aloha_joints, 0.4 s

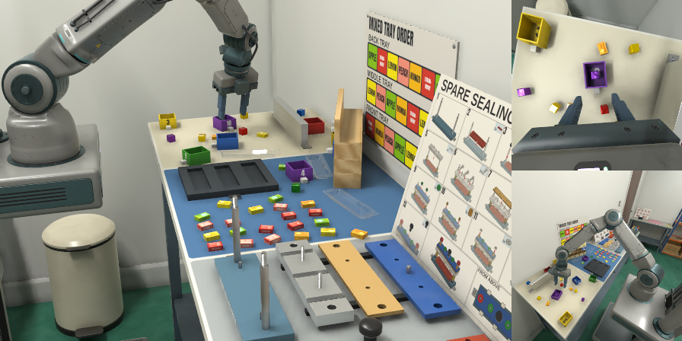R joints 14 51 53 101 -33 44 -58, 525 256 58, -8 27 -96, 96 29 1, 55. Torso joints 504. Base. Camera 205 -1472 558, 20 91 -36, 97 -22 -3
[0.250, 0.889, 0.925, 1.769, -0.578, 0.773, -1.013, 0.50, 0.504, 0.000, 0.000, 0.000]

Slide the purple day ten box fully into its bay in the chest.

[0.197, 0.951, 0.863, 1.767, -0.624, 0.703, -0.995, 0.22, 0.504, 0.000, 0.000, 0.000]
